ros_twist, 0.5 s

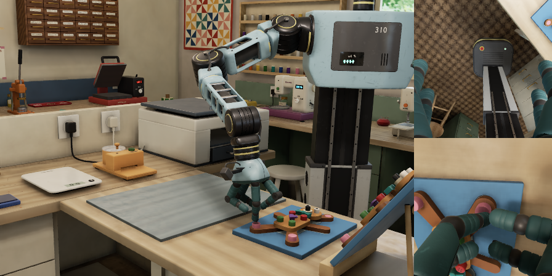R 514 -331 48, 16 17 -97, -64 -73 -23, 0, tips 2 2 131, 19 13 106, -19 13 106, -19 -12 106. L 394 115 400, 0 0 -100, 0 -100 0, 112, tips 19 66 131, 19 -66 131, -19 -66 131, -19 66 131. Base. Camera 1587 -415 455, -98 -3 -21, -3 100 2

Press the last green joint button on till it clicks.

right_twist: {linear: {x: -0.018, y: 0.066, z: 0.042}, angular: {x: 0.00, y: 0.00, z: 0.00}}
right_gripper: {position: 0.000}
right_thumb: {thumb_x: 0.001, thumb_y: 0.000, thumb_z: 0.000}
right_index: {index_x: 0.000, index_y: 0.000, index_z: 0.000}
right_middle: {middle_x: 0.000, middle_y: 0.000, middle_z: 0.000}
right_ring: {ring_x: 0.000, ring_y: 0.000, ring_z: 0.000}
left_twist: {linear: {x: 0.001, y: -0.004, z: 0.000}, angular: {x: 0.00, y: 0.00, z: 0.00}}
left_gripper: {position: 0.112}
left_thumb: {thumb_x: 0.000, thumb_y: 0.000, thumb_z: 0.000}
left_index: {index_x: 0.000, index_y: 0.000, index_z: 0.000}
left_middle: {middle_x: 0.000, middle_y: 0.000, middle_z: 0.000}
left_ring: {ring_x: 0.000, ring_y: 0.000, ring_z: 0.000}
cmd_vel: {linear: {x: 0.000, y: 0.000}, angular: {z: 0.000}}
